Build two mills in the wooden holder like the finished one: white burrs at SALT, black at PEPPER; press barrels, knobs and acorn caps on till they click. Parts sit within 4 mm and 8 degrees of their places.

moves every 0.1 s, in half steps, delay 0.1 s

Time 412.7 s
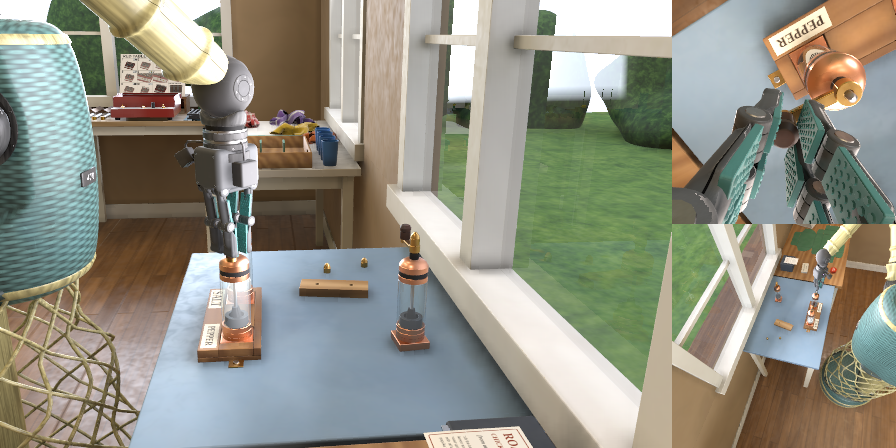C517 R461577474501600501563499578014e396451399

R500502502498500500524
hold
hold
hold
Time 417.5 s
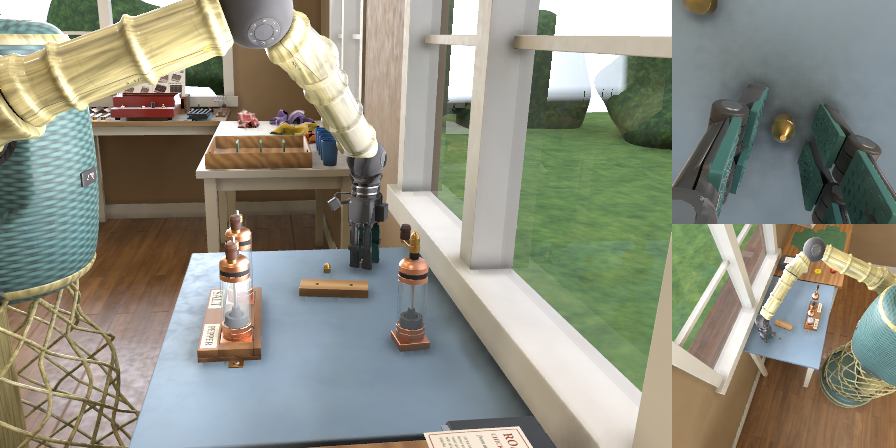C517 R518622580501600500540500592036e470493497

R498500500500500500464
hold
hold
hold
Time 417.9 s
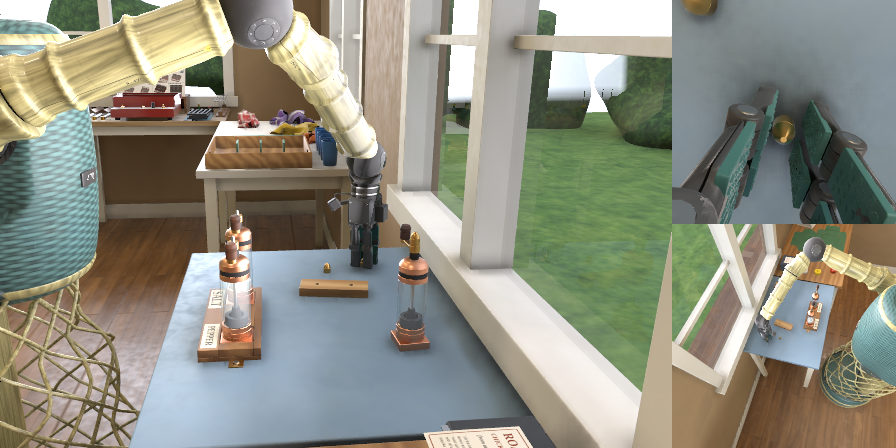C517 R518623580501600500540500592011e470493497

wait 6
R500498500
hold
hold
hold
R497482495500498500500
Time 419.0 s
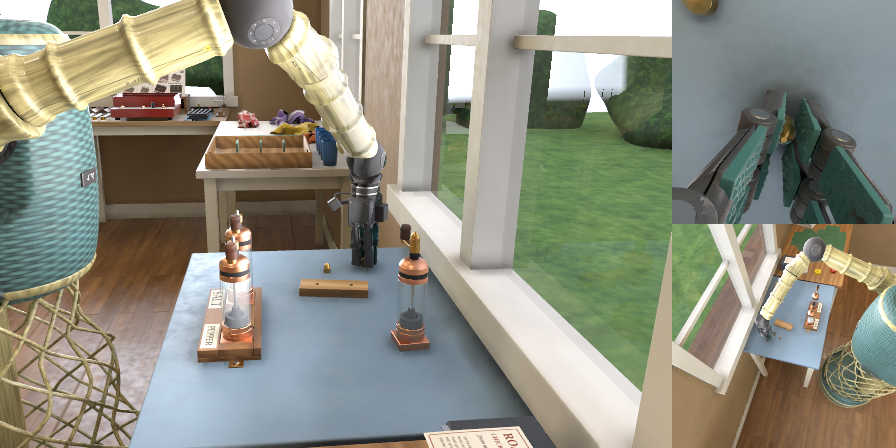C517 R518622580501600500540500592011e470493497

R489462490
R477442480500494500500
R463430468500490500500e478442450
R453426456500486502500
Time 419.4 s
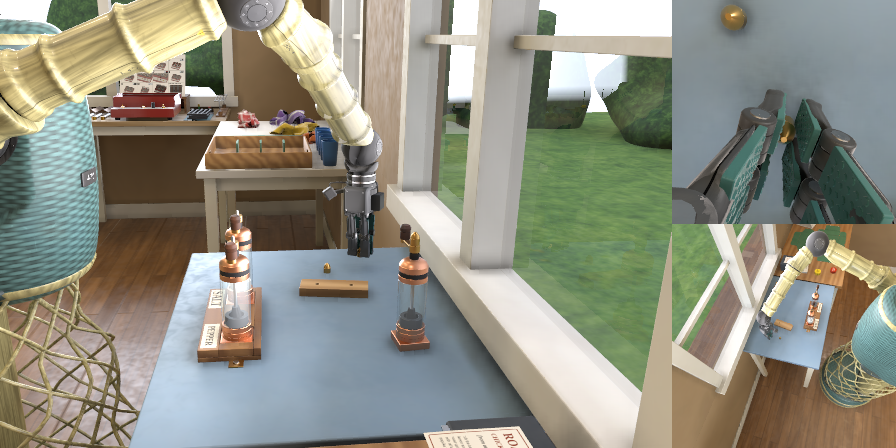C517 R514611576502600500536499593011e467483491

R444428448500484502500
R440430446500482502500
R438430445500480502500e464442425
R436432443500480502500e462448421
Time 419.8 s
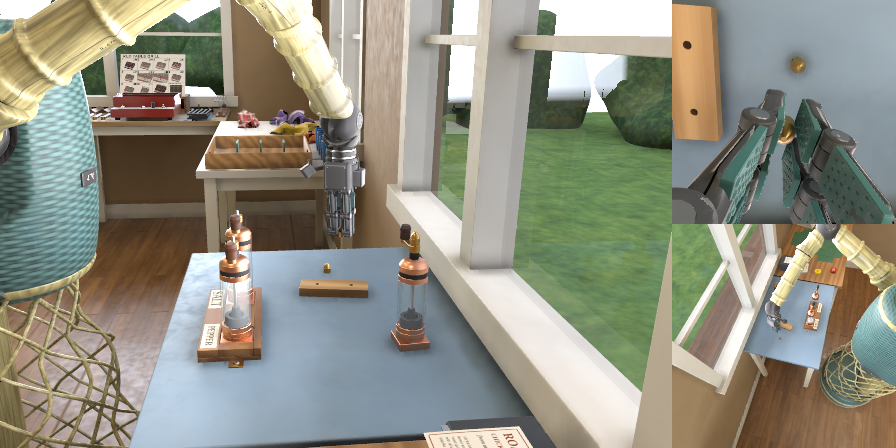C517 R501596564501600500523499597011e459468476

R437436441500478502500e458452422
R435440441500478502500e456456424
R432442442498478502500e454460423
R431444440498478502500e450464421
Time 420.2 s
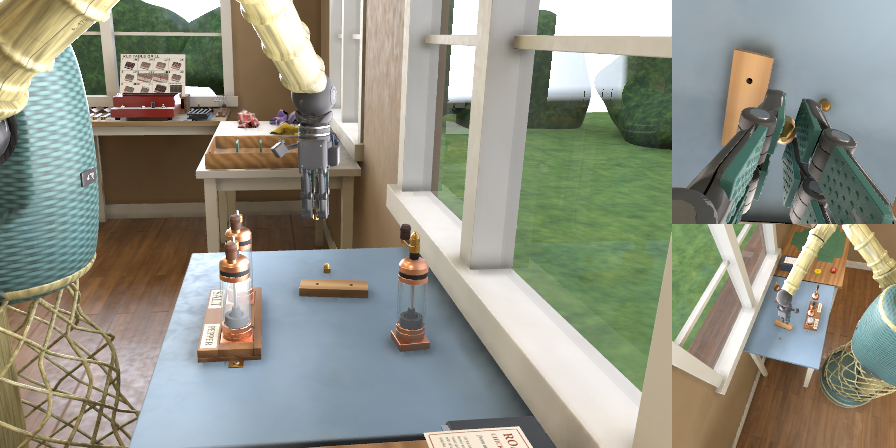C517 R487583552502600501507499600011e449458459

R430448436500480502500e447468418
R430452434500480502500e445472416
R428456435500480502500e445476418
R426460435498482502500e443482418
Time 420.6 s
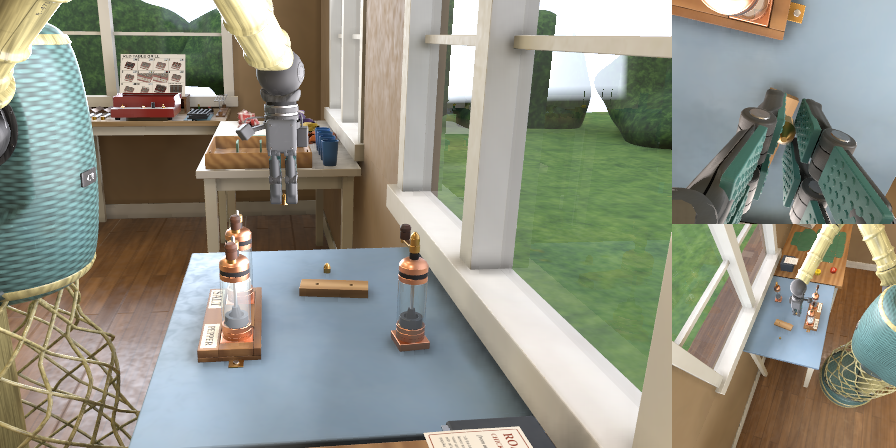C517 R472573538502600501492499600011e437451442

R428466435498484502500
R434478443500488502500
R447490453500492502500
R466502470498494502500
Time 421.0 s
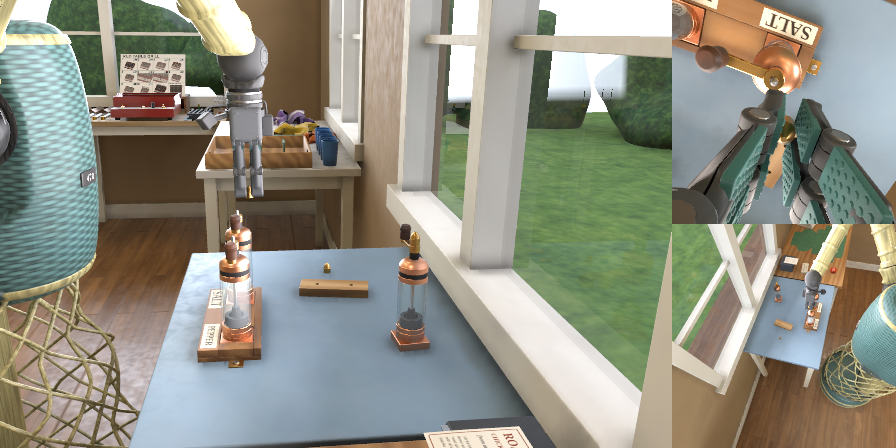C517 R457568524502600501482500598011e425449427

R482510485e497506483
R493512495e505508493
Re503504496
hold
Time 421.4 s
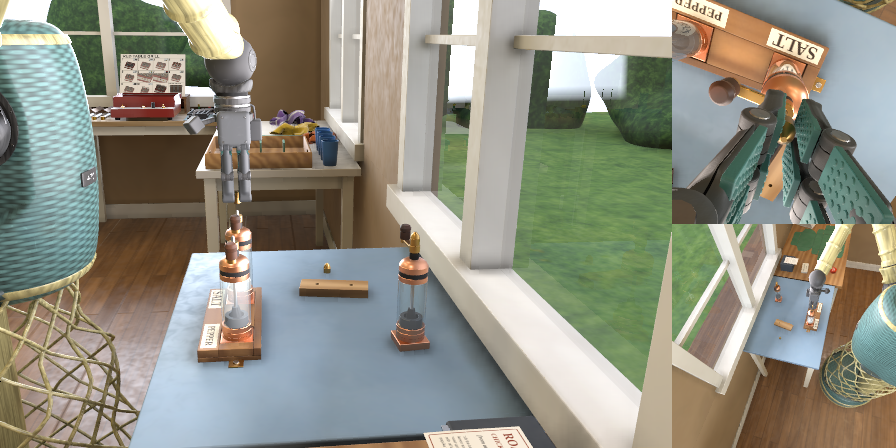C517 R456570523501600500481500598011e425450425

hold
R500510502
R500522502
R500524502
